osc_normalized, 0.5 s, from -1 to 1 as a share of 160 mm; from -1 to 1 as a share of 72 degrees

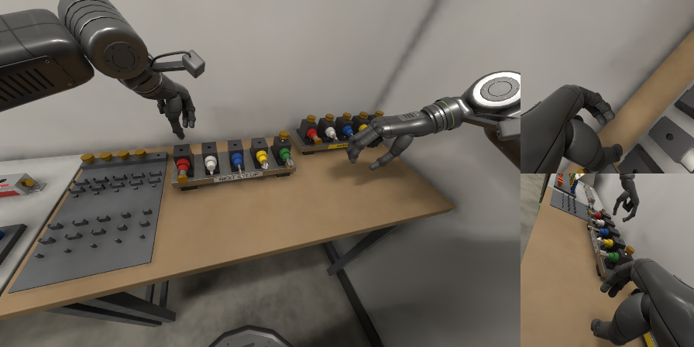R 457 -366 97, 0 28 -96, 44 86 25, 40, tips 15 19 125, 23 74 125, 6 75 125, -10 40 66, -21 39 60. L 634 50 114, 0 -1 -100, -96 28 0, 36, tips 15 -21 124, 24 -72 125, 7 -72 125, -10 -40 66, -22 -39 60. Base. Head -15 31. Camera 217 -25 363, 66 -22 -72, -24 -97 7

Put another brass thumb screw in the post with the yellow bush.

[0.000, 0.000, 0.000, 0.000, 0.000, 0.000, 0.16, 0.000, 0.000, 0.000, 0.000, 0.000, 0.000, 0.000, 0.000, 0.000, 0.000, 0.000, 0.000, 0.000, 0.000, 0.000, 0.148, 0.664, -0.084, 0.006, -0.002, -0.063, 0.25, 0.000, 0.000, 0.000, 0.000, 0.000, 0.000, 0.000, 0.000, 0.000, 0.000, 0.000, 0.000, 0.000, 0.000, 0.000, 0.000, 0.000, 0.000, 0.000, 0.000]
